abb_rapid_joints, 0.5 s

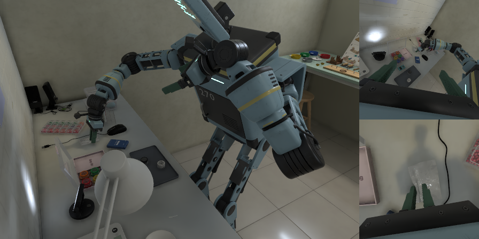R joints 93 63 -93 88 -109 55 34, 542 -436 16, 26 -2 -97, -5 -100 1, 17. L joints 101 45 -33 127 -78 75 28, 400 93 480, 26 -81 -52, -86 -44 25, 110. Torso joints 423. Base. Camera 845 686 763, -53 -68 -50, -79 61 1
T_ROB_R: MoveAbsJ [93.2,62.7,-93.0,87.8,-109.3,55.3,34.5], vmax, fine, tool0;
T_ROB_R: g_MoveTo 16.5;
T_ROB_L: MoveAbsJ [100.9,45.3,-33.0,127.0,-78.3,75.3,27.5], vmax, fine, tool0;
T_ROB_L: g_MoveTo 110.0;
Set_torso [423.4];
Set_base [0.0,0.0,0.0];

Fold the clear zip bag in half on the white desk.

T_ROB_R: MoveAbsJ [94.3,63.0,-94.0,88.3,-109.0,55.1,34.7], vmax, fine, tool0;
T_ROB_R: g_MoveTo 13.5;
T_ROB_L: MoveAbsJ [101.0,45.3,-33.0,127.0,-78.3,75.4,27.6], vmax, fine, tool0;
Set_base [-0.1,0.2,0.0];
